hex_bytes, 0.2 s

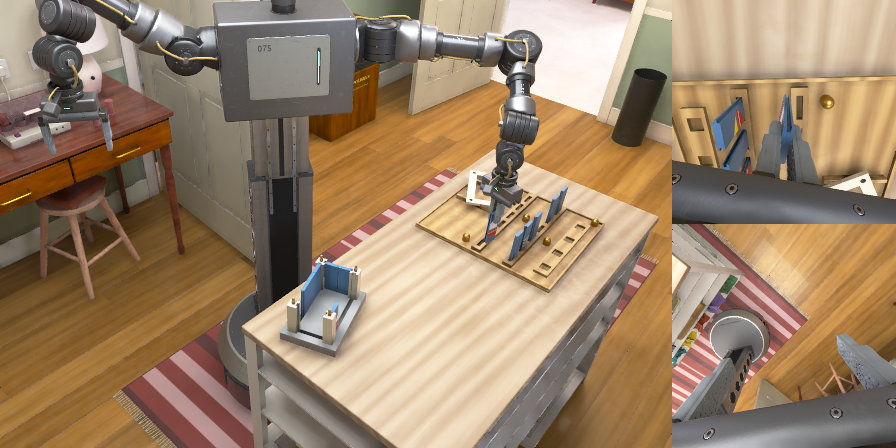R -549 696 1172, 0 100 0, -98 0 -22, 110. L 484 1009 1369, 0 100 -1, -57 1 82, 8. Base. Camera 1141, 2 61 79, 100 -3 0

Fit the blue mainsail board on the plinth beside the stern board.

8008008008008008000009C27F66927F98047C6FF5800800800
